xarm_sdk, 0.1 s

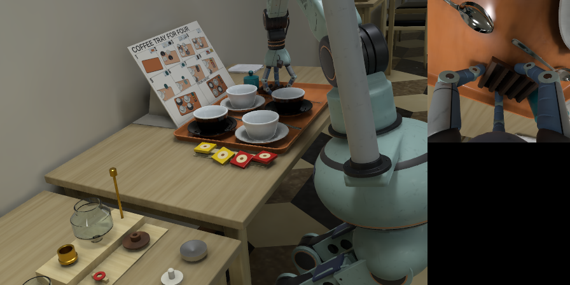R 331 -459 783, -1 0 -100, 100 -3 -1, 61, tips 0 -35 146, 34 20 147, -35 21 146. Base. Camera -271 1000 1305, 48 -77 -41, -87 -48 -11
arm.set_servo_cartesian([331.3, -459.1, 782.9, -179.7, 0.1, 88.1])
arm.set_gripper_position(364)
arm.move_thumb(0.0, -35.1, 146.3)
arm.move_index(34.0, 20.3, 146.6)
arm.move_middle(-34.8, 20.6, 146.3)
base.move(0.0, 0.0, 0.0)

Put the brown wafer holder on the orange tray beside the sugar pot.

arm.set_servo_cartesian([331.3, -459.1, 777.9, -179.7, 0.1, 88.1])
arm.set_gripper_position(274)
arm.move_thumb(0.0, -32.3, 145.2)
arm.move_index(20.9, 17.7, 143.6)
arm.move_middle(-21.2, 18.0, 143.3)
base.move(0.0, -0.1, 0.0)
